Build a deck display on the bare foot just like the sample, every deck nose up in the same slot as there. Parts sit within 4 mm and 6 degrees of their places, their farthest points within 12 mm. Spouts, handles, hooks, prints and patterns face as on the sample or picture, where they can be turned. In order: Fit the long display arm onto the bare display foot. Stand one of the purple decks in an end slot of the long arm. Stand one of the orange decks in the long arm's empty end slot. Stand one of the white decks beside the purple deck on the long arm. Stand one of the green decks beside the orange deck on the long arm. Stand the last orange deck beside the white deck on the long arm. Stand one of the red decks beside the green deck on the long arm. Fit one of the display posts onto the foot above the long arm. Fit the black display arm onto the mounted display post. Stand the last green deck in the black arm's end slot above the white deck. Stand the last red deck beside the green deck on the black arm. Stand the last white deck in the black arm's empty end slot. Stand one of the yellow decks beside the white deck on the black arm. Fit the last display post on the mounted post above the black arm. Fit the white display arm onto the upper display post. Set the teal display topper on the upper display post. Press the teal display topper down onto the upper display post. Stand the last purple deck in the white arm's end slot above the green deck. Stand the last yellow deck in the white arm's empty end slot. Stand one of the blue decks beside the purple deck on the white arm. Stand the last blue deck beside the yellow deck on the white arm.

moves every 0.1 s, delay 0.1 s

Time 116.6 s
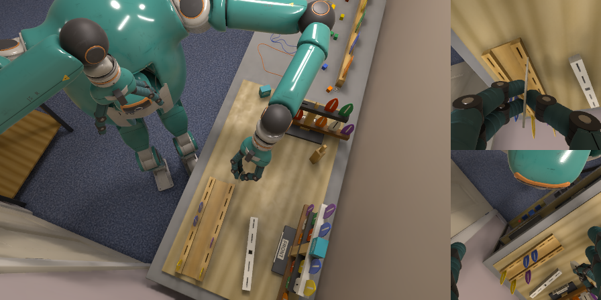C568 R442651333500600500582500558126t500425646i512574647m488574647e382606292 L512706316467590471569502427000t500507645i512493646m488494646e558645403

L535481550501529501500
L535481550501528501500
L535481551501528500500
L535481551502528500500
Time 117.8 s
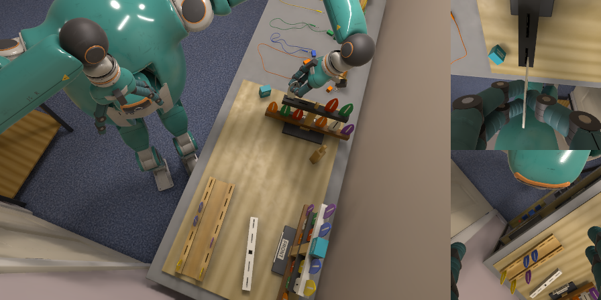C568 R442651333500600500582500558126t500425646i512574647m488574647e382606292 L551688377460589520464505407000t500507645i512493646m488494646e551624435

L500501500500500499500
hold
hold
L500501499499501501500
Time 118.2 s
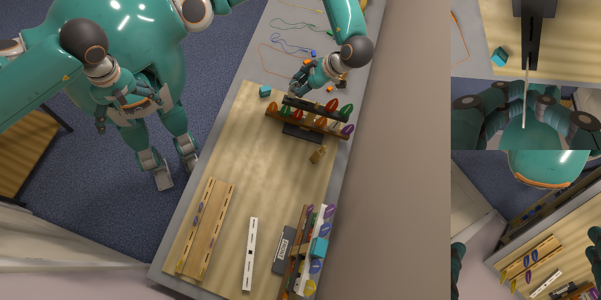C568 R442651333500600500582500558126t500425646i512574647m488574647e382606292 L551689377461589521464506407000t500507645i512493646m488494646e551624435

L499502498
L499504499
L500505500
L500505500
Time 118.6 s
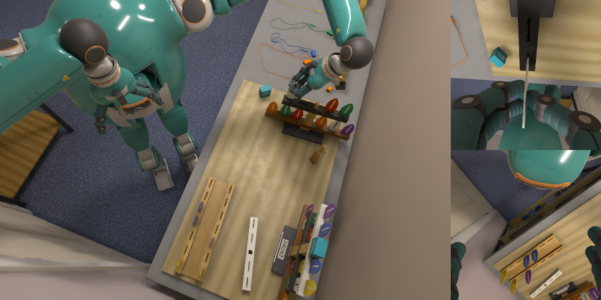C568 R442651333500600500582500558126t500425646i512574647m488574647e382606292 L551690377460589521463505407000t500507645i512493646m488494646e551624435

L500505500
L500505500
L500505500
L500505500
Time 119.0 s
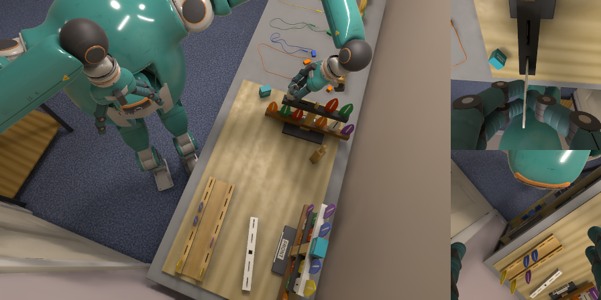C568 R442651333500600500582500558126t500425646i512574647m488574647e382606292 L551692377460589521463505407000t500507645i512493646m488494646e551625435

L500505500
hold
hold
hold
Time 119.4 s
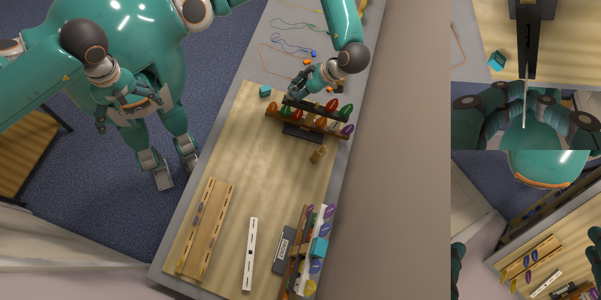C568 R442651333500600500582500558126t500425646i512574647m488574647e382606292 L551694377460589521463505407000t500507645i512493646m488494646e552625434

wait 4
L499501500t500494497i500505498m500505498
Lt500499500i500501500m500501500
L500501500t500501500i500498500m500498500
L500498500t500502500i500497500m500497500
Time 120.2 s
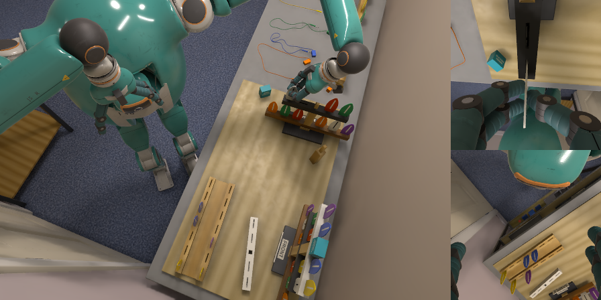C568 R442651333500600500582500558126t500425646i512574647m488574647e382606292 L551694377460589521463505407000t500508645i512492646m488493647e552625434

L500487500t500504500i500496500m500496500
L499474499t500508500i500492500m500492500
L497468496499499500500t500512500i500490500m500489500
L492470490499496500500i500491500
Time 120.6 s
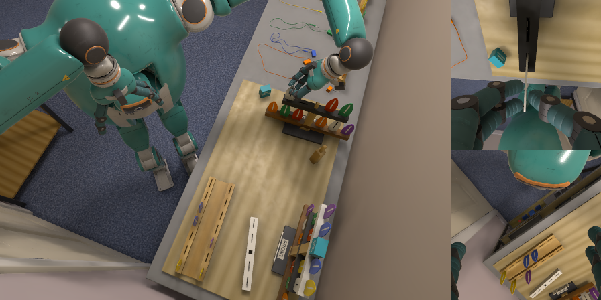C568 R442651333500600500582500558126t500425646i512574647m488574647e382606292 L551688376460589521463505407007t500512646i512488647m488488647e551624435

L481480475499490499500m500494500
L471492460499485499500
L465501453499482499500e510514476
L464505451499481499500e509513473
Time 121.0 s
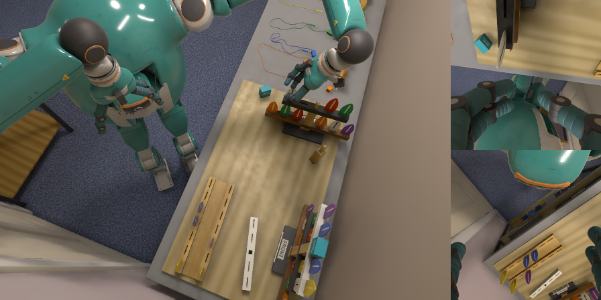C568 R442651333500600500582500558126t500425646i512574647m488574647e382606292 L543679366459590513476504403025t500522645i512479647m488480647e553626431

L464508450499480500500
L464510451500480500500
L464510451500481499500
L463511451499481499500
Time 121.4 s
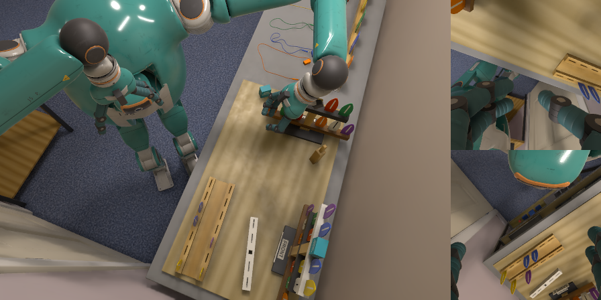C568 R442651333500600500582500558126t500425646i512574647m488574647e383606292 L527683343458591501505503400026t500522645i512479647m488479647e557633417

L463512451499480499500
L464512451499480499500
L464512451499480499500e492510455
L464512451500480499500e488508453
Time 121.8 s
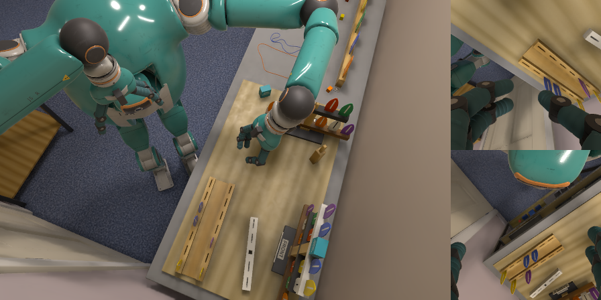C568 R442651333500600500582500558126t500425646i512574647m488574647e383606292 L511688321462592489533502406026t500522645i512479647m488479647e557640398

L464512451500481499500e484508452
L464514451500481499500
L464512450499480499500
L464513451500480499500
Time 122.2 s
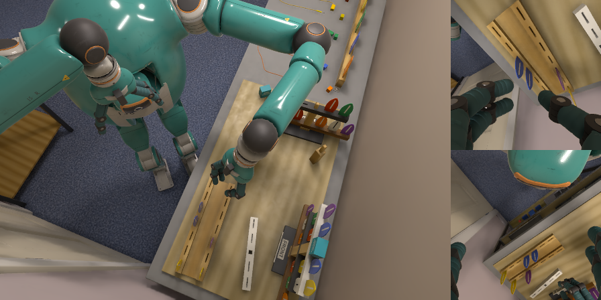C568 R442651333500600500582500557126t500425646i512574647m488574647e382606292 L495693298468592479559502419026t500522645i512479647m488479647e550644376

L464513451500480499500
L464513451500481499500
L464514451500481499500
L465515451500481499500
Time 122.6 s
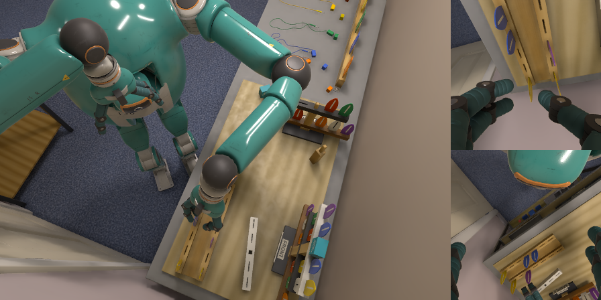C568 R442651333500600500582500558126t500425646i512574647m488574647e382606292 L479699276477593471580501439026t500522645i512479647m488479647e536647355

L467517453500481499500
L470520458501483499500
L481525473501489499500
L493527488500495499500
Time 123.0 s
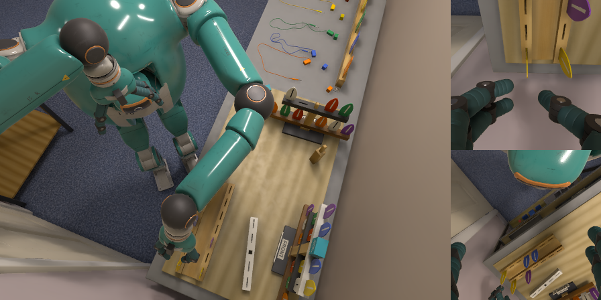C568 R442651333500600500582500558126t500425646i512574647m488574647e382606292 L465707255486594468593501463026t500522645i512479647m488479647e513649338

L501518497
L502506500
L501501500
hold
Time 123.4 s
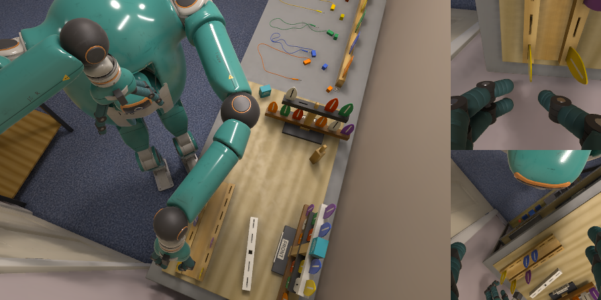C568 R442651333500600500582500558126t500425646i512574647m488574647e382606292 L463714252489594467594500467026t500522645i512479647m488479647e508653336

hold
hold
L502512500t500495500i500505500m500505500
L503524500
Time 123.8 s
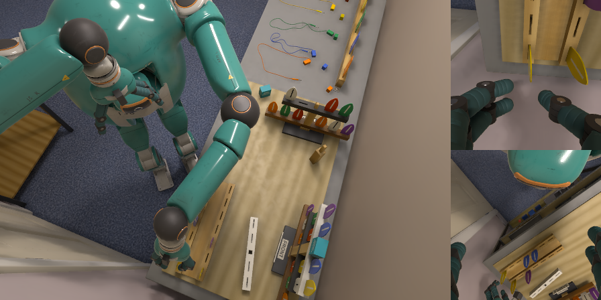C568 R442651333500600500582500558126t500425646i512574647m488574647e382606292 L463715252489594467594500467026t500522645i512479647m488479647e508653336

L502528500501500500500t500495500i500505500m500505500
L501525500t500495500i500505500m500505500
L501518500t500495500i500505500m500505500
L500511500t500495500i500505500m500505500
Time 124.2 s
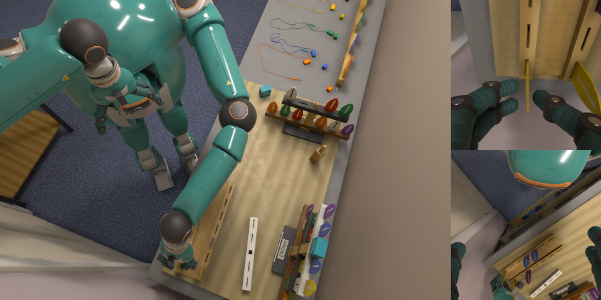C568 R442651333500600500582500558126t500425646i512574647m488574647e382606292 L464726252489594468594500467013t500515646i512485647m488485647e506659336

L500505500t500495500i500505500m500506500
Lt500495500i500505500m500506500
Lt500495500i500505500m500506500
Lt500495500i500505500m500505500
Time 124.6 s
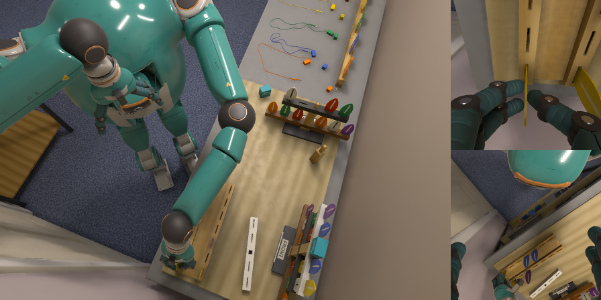C568 R442651333500600500582500558126t500425646i512574647m488574647e382606292 L464728252489594468594500467001t500509646i512491647m488492647e506661336

Lt500497499i500502499m500503499
L500498500t500493496i500505497m500506497
L500490500t500488493i500509495m500509495
L501480501m500509495
L508475509500503500500t500488494i500510496m500510495
